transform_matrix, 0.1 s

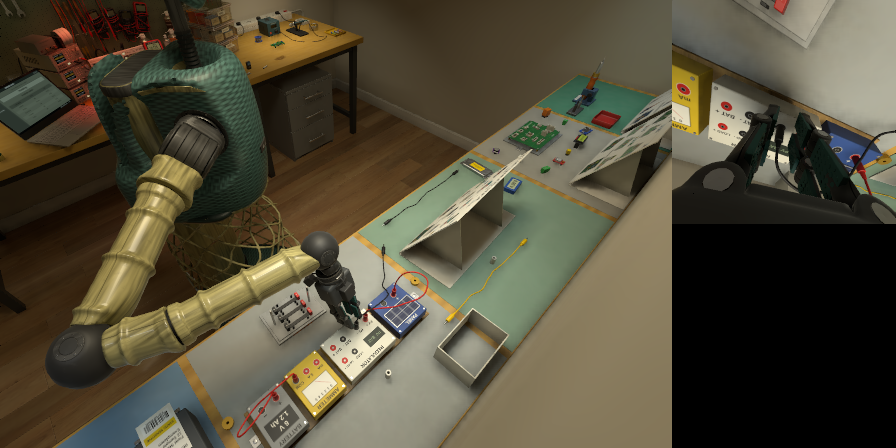R 515 -514 73, 28 -17 -94, 56 83 2, 24. Base. Camera 548 -954 893, -8 68 -73, 100 8 -3
matrix: -0.780 0.560 0.280 0.515 0.534 0.828 -0.170 -0.514 -0.328 0.017 -0.945 0.073; gripper: 0.024
base: 0.000 0.000 0.000

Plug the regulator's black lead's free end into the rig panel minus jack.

matrix: -0.756 0.606 0.247 0.510 0.585 0.795 -0.161 -0.496 -0.294 0.023 -0.955 0.103
